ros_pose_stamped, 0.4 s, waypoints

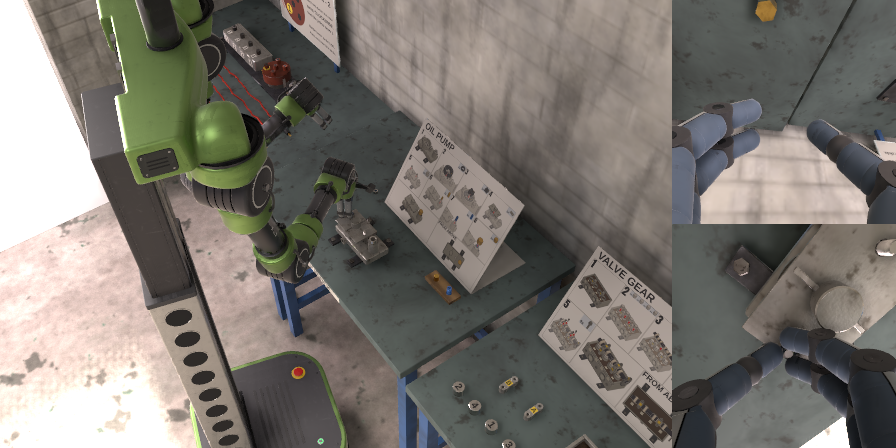R 398 195 928, -1 1 -100, -50 -87 0, 0, tips 0 -10 145, 12 6 145, -12 7 146. L 399 445 1083, 39 27 -88, -44 89 8, 32, tips 0 25 145, 12 -24 147, -12 -24 147. Base. Camera 36 -1225 2517, 15 65 -75, 95 -30 -8
right_pose: {position: {x: 0.3983, y: 0.1951, z: 0.9284}, orientation: {x: -0.966, y: 0.257, z: 0.005, w: 0.002}}
right_gripper: {position: 0.0000}
right_thumb: {thumb_x: 0.0000, thumb_y: -0.0095, thumb_z: 0.1446}
right_index: {index_x: 0.0115, index_y: 0.0059, index_z: 0.1450}
right_middle: {middle_x: -0.0115, middle_y: 0.0074, middle_z: 0.1460}
left_pose: {position: {x: 0.3992, y: 0.4452, z: 1.0829}, orientation: {x: -0.210, y: 0.947, z: 0.094, w: 0.224}}
left_gripper: {position: 0.0319}
left_thumb: {thumb_x: 0.0000, thumb_y: 0.0249, thumb_z: 0.1455}
left_index: {index_x: 0.0115, index_y: -0.0241, index_z: 0.1470}
left_middle: {middle_x: -0.0115, middle_y: -0.0242, middle_z: 0.1468}
base: {forward: 0.0000, left: 0.0000, turn_left: 0.000}

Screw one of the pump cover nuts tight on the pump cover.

right_pose: {position: {x: 0.3978, y: 0.1944, z: 0.9361}, orientation: {x: -0.987, y: 0.163, z: -0.001, w: 0.000}}
right_thumb: {thumb_x: 0.0000, thumb_y: -0.0104, thumb_z: 0.1446}
right_index: {index_x: 0.0115, index_y: 0.0070, index_z: 0.1450}
right_middle: {middle_x: -0.0115, middle_y: 0.0084, middle_z: 0.1460}
left_pose: {position: {x: 0.3992, y: 0.4455, z: 1.0828}, orientation: {x: -0.210, y: 0.947, z: 0.094, w: 0.224}}
left_gripper: {position: 0.0321}
left_thumb: {thumb_x: 0.0000, thumb_y: 0.0250, thumb_z: 0.1454}
left_index: {index_x: 0.0115, index_y: -0.0235, index_z: 0.1470}
left_middle: {middle_x: -0.0115, middle_y: -0.0238, middle_z: 0.1468}
base: {forward: -0.0001, left: 0.0000, turn_left: 0.000}
